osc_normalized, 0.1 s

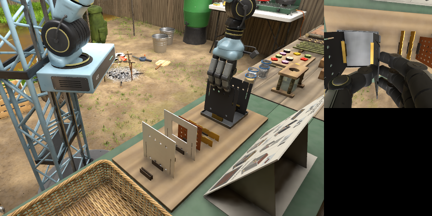R 663 -41 186, -7 -10 -99, -64 -76 13, 0, tips 0 -11 175, 30 8 178, 0 9 177, -30 9 178. Camera 493 -876 610, -6 83 -55, 100 8 1

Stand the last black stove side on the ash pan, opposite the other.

[-0.001, 0.001, -0.014, 0.000, 0.000, 0.000, 1.00, 0.000, 0.000, 0.000, 0.000, 0.000, 0.000, 0.000, 0.000, 0.000, 0.000, 0.000, 0.000]
